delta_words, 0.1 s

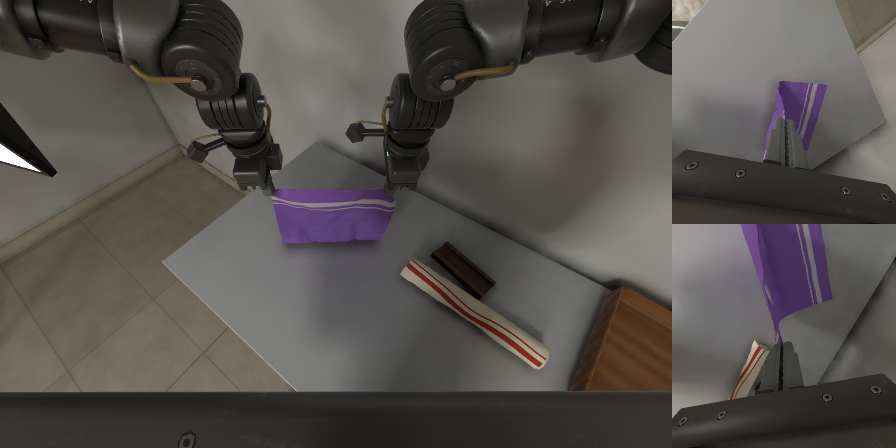R 111 417 392, -3 99 14, 0 -14 99, 2. L -140 417 392, 3 99 14, 0 -14 99, 1. Base. Head 0 54. Camera 672, 0 81 59, 100 0 0

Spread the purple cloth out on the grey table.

R down 44 near 33 tipnear 3 tipright 1 close 2 L down 44 near 34 tipnear 3 tipleft 1 close 1 B500500500 E500499
